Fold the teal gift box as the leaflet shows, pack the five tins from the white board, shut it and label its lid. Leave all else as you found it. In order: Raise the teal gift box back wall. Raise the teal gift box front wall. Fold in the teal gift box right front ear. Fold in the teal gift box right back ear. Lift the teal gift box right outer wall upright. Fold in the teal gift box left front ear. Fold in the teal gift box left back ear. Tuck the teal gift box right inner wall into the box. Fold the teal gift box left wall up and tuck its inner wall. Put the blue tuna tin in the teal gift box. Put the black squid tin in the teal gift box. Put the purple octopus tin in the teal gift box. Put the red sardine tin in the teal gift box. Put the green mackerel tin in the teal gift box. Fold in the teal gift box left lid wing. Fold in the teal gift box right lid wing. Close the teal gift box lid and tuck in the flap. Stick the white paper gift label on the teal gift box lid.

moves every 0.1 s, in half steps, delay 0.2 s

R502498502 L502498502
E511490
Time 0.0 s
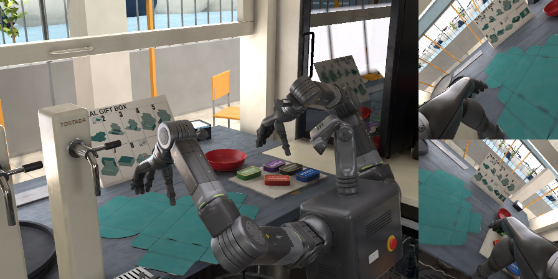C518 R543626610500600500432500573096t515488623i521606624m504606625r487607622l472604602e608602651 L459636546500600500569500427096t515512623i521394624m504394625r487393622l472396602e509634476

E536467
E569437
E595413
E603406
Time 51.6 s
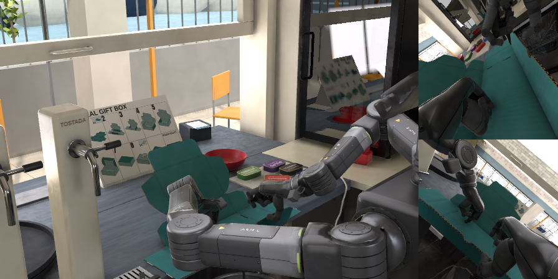C518 R533660569469593521423463552025t518519607i516574608m506544575r490540566l479539559e627598591 L494679571505599512454513412000t521456580i517453624m506457575r490460566l478461560e484628469

R591448552496488496500e654480490 L501516496i498488503
R572460542497490497500 L505504494i498491502
R539476523 L508492491499498499500i498491502
L516488482501492499500
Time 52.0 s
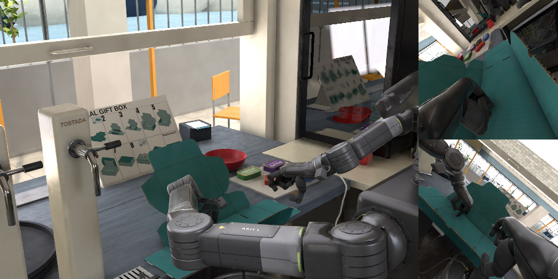C518 R550650578470594517419465547025t516519607i516574608m506544575r490540566l479539559e655594590 L494678570505599510454511412000t521456580i517449625m506457575r490460566l478461560e484627469

L524488465507484498500i500499501
L531496458508480497500i501505499
L531506461510484495500i501506499
L522512476506490497500i501505499
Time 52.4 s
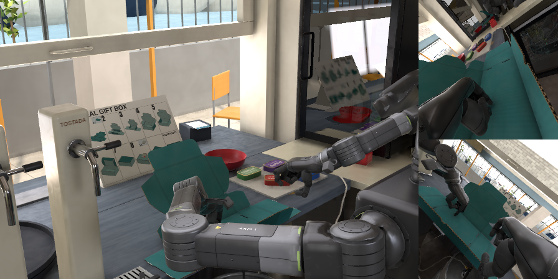C518 R551650579470594517418465546025t516519607i516574608m506544575r490540566l479539559e657594590 L498677566505599513462514408000t521456580i516444627m506457575r490460566l478461560e481625461

L509518490i501505499
L503520497500498500500
L500526497
L500530494i500502499
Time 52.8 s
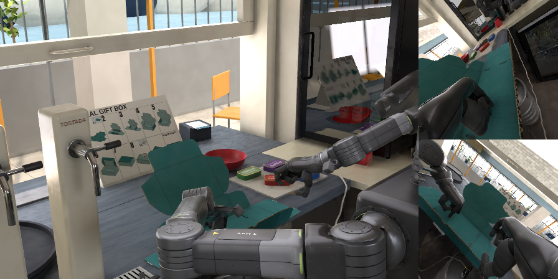C518 R551650578470594517418465546025t516519607i516574608m506544575r490540566l479539559e657594590 L501679564506598517467518407000t521456580i517451625m506457575r490460566l478461560e480626457

hold
Li500502499
Li499500500
Li500499500
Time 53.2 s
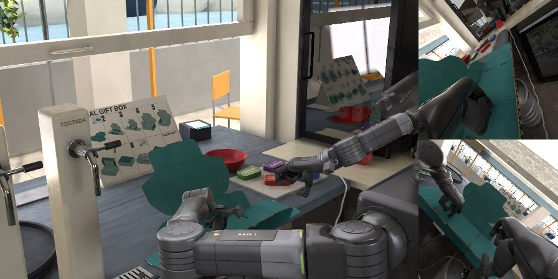C518 R552650578470594517418465546025t516519607i516574608m506544575r490540566l479539559e657594590 L501679564506598519468520407000t521456580i517452624m506457575r490460566l478461560e480627457

Li500499500
Li500501500
R497498500 Li499498501
R494498500 Li500503499
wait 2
Li500502499
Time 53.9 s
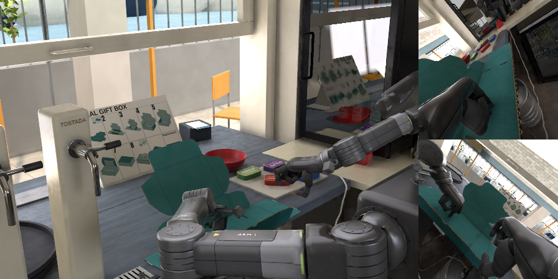C518 R551650578470594517418465546025t516519607i516574608m506544575r490540566l479539559e656594590 L501679564506598519468520407000t521456580i517452625m506457575r490460566l478461560e480627457

R499500499
Ri500501500 Li500501500
Rt514508503i500507503m500500505r500500501 Li500499500
Rt537525501i501528509m498511531r500500517l500499504 Li500501499
Rt549545490i505553500m497554551r496527548l496507529 Li500502499
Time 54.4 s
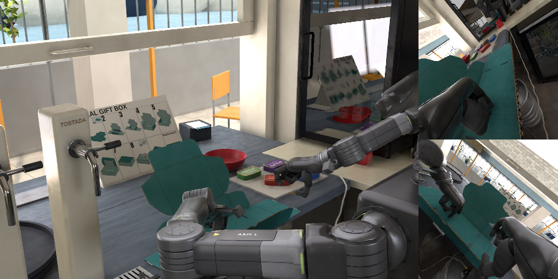C518 R551650578470594517418465546025t517519607i516575608m506544575r490540566l479539559e656594590 L501679564506598519468520407000t521456580i517452625m506457575r490460566l478461560e480627457

Rt538559475i507554490m498597530r492578546l488539544 Li500502499
Rt509561466i508540482m500598495r492598517l479576525 Li500502499
Rt490544473i506516489r496576488l482575499 Li500502499
Rt489523485i504506494m501513491r500533482l492540489
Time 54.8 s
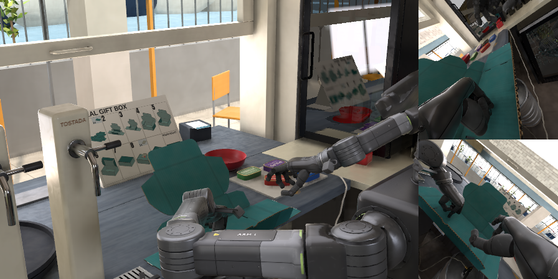C518 R551650578470594517418465546038t571570595i521631608m503614626r484587621l470556599e656594590 L501679564506598519468520407000t521456580i517454624m506457575r490460566l478461560e480627457

Rt494504499i498491509m500493506r501511491l498512492
Rt497486510i492463524m499452521r501483511l500494504
Rt488470515i490429528m500411499r504429514l507465513
Rt476458509i495421515m502411467r507402481l516430496
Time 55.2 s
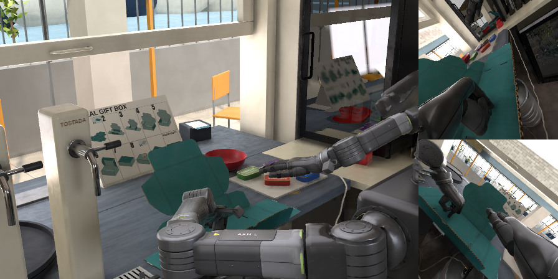C518 R551650578470594517418465546024t560601576i524637604m504643612r483642601l458616592e656594590 L501679564506598519468520407000t521456580i517454624m506457575r490460566l478461560e480627457

Rt467458497i499445502m503443452r506423454l517432467
Rt475470494m502482467r504468452l507458457
Rt487485495l504489470 Li500501500
Rt495496497i500497499m500499494r500500492l504500490
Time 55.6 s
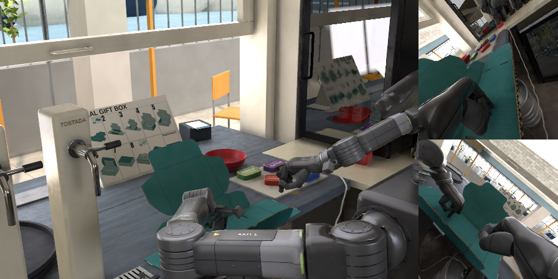C518 R551650578470594517418465546000t532556586i517555626m506545583r490541581l472541579e656594590 L501679564506598519468520407000t521456580i517454624m506457575r490460566l478461560e480627457

R503504500t497496497i500496499r500500497l501501497
R526530502499498499500i501496499l501501499 Li500499500
R548560504499494499500i501496499 L500530492
R550576508i500499500 Li500499500
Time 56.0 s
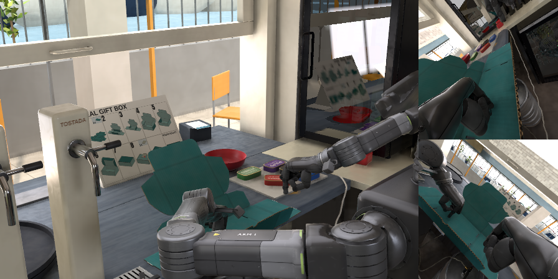C518 R552650578470594517418465546000t522546581i517550625m506544575r490540567l477539560e658595590 L501679564506598519468520407000t521456580i517453624m506457575r490460566l478461560e480627457

R530574512500496500500e527546500 Li499500500
R505566513e497530506 Li500500501
R489558515
R480540522 Li500499500
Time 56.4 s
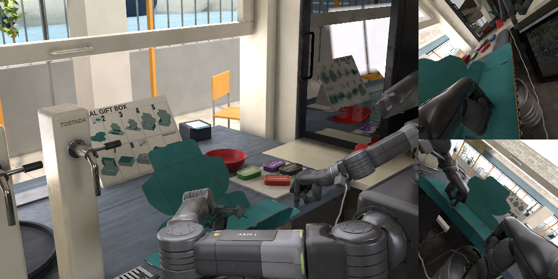C518 R560664580470594516417466544000t521544580i517548625m506543574r490540566l477539560e665605590 L501679564505598519468519407000t521456580i517453624m506457575r490460566l478461560e480627457

R474520531 Li500498501
R470500535499506501500 Li499496501
R467488535496510502500 Li499498501
R465488535493516502500 Li500501500
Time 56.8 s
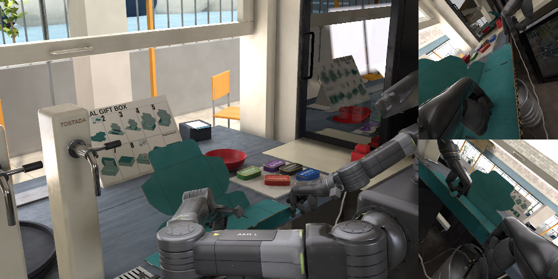C518 R556671585470594516417466544000t521544580i517548625m506543574r490540566l477539560e661607592 L501679564506598519468520407000t521456580i517452625m506457575r490460566l478461560e480626457

R459490536490522502500e455486507 Li500499500
R454494529487528502500e441488508 Li500501500
R450492519485532502500e434486507 Li500499500
R449492505485528502500
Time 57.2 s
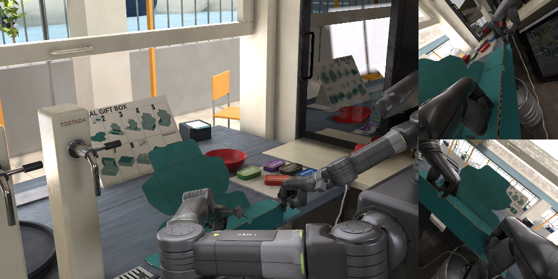C518 R549670591470594514423468555000t521544580i517547624m506543574r490540566l477539560e652605593 L501679564506598519468520407000t521456580i517452624m506457575r490460566l478461560e480627457

R450490492486522501500 Li500499500
R454488479490512496500i500502501 Li500501500
R461486469494504495500
R467486462498500490500 Li500502499
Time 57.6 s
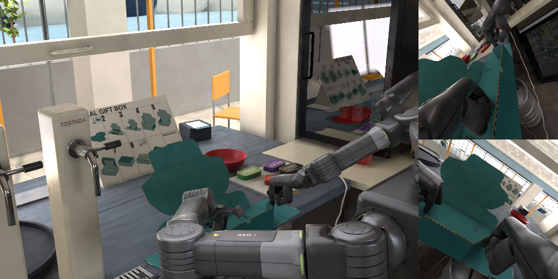C518 R540668592472595509435474571000t521544580i517547624m506543574r490540566l477539560e640603593 L501679564506598519468520407000t521456580i517452624m506457575r490460566l478461560e480627457

R476488456499498486500e447470489 Li500501500
R481492450502498483500i499502501e444464487
R487498450502498483500 Li500499500
R491506448502500483500 Li500501500
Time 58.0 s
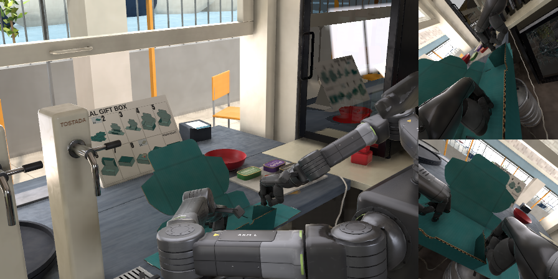C518 R535666584479597508433480572000t521544580i518548624m506543574r490540566l477539560e629598591 L501679564506598519468520407000t521456580i517452624m506457575r490460566l478461560e480627457

R495508452502500483500
R501510463500500489500 Li500499500
R504506484498500496500 Li500502499
R502498518497500506500
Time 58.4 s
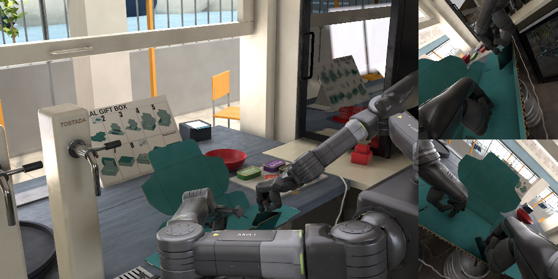C518 R534667574490599509431486571000t521544580i517550625m506543574r490540566l477539560e620595589 L501679564506598519468520407000t521456580i517452625m506457575r490460566l478461560e480627457

R502488548501500514500i500499500
R514486565499500521500i500498500 Li501503499
R531492564498502526500e591522519 Li501504499
R549498556499502521500i500498499
